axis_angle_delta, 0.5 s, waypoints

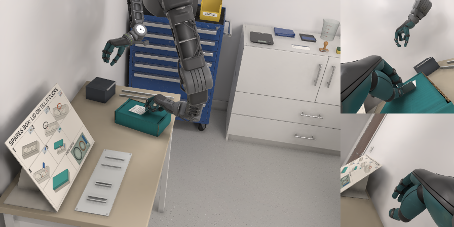R 207 -175 229, 45 39 -80, 69 41 59, 23, tips 15 27 125, 24 66 125, 6 66 125, -10 40 66. L 40 37 88, 58 -41 -70, -57 41 -71, 0, tips 14 -42 124, 24 -53 125, 6 -56 125, -10 -43 55. Base. Camera 351 1560 1017, -22 -83 -52, -97 21 9

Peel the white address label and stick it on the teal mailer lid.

right position: 0.0 0.0 0.0; gripper: 2.3; thumb: 0.0 0.0 0.0; index: 0.0 0.0 0.0; middle: 0.0 0.0 0.0; ring: 0.0 0.0 0.0
left position: 0.5 -0.2 0.0; rotation: 0.59 0.80 0.00 21.8; gripper: 0.6; thumb: 0.0 0.5 0.0; index: 0.0 -0.4 0.0; middle: 0.0 -0.3 0.0; ring: 0.0 0.0 0.0
base: 0.0 0.0 0.0
